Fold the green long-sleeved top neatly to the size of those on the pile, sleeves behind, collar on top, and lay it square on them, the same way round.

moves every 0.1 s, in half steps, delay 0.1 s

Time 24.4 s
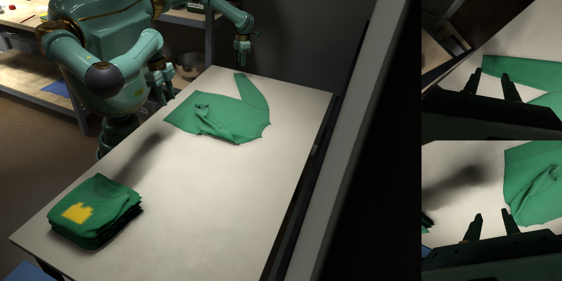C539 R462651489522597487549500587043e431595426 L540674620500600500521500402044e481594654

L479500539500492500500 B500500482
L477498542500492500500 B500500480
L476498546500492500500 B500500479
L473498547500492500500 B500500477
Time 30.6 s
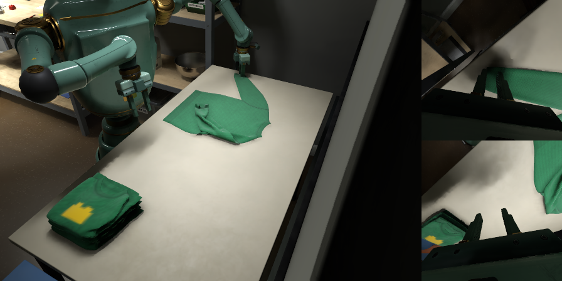C539 R441651471517597481573500568043e393595420 L541691623500600500521500402016e495583637

L501504494500500500495
L500504496
L500504496500500500496
L500504496
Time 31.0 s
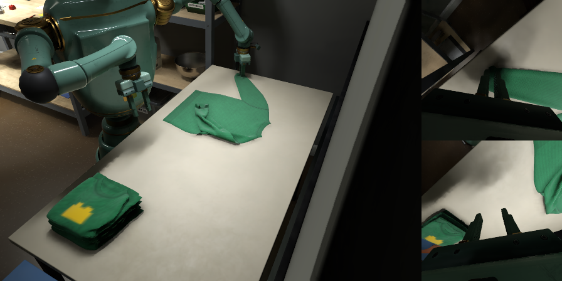C539 R441651470517597481573500568043e393595420 L542691622500600500521500402005e495583636

L500504496500500500495
L500504496
L501504494
hold
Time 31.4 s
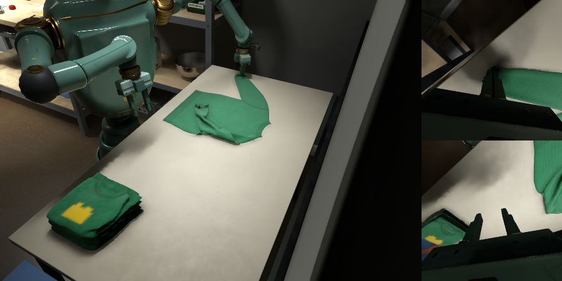C539 R441651471517597481573500568043e393595420 L542691621500600501521501402001e495583636

hold
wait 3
L500486496499500502500
L498472490
L498460487501502503500
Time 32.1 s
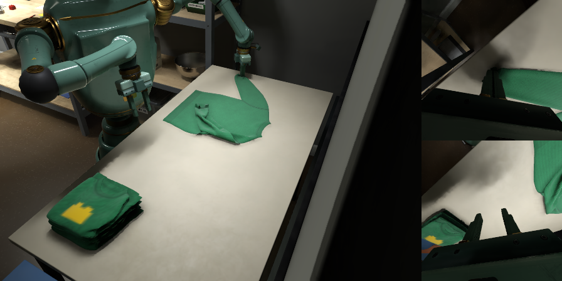C539 R441651471517597481573500568043e393595420 L542690620500600500521500402001e495583636

L496454482502504505500
L495448479502504505500
L493444474502506505500
L491440470502510505500
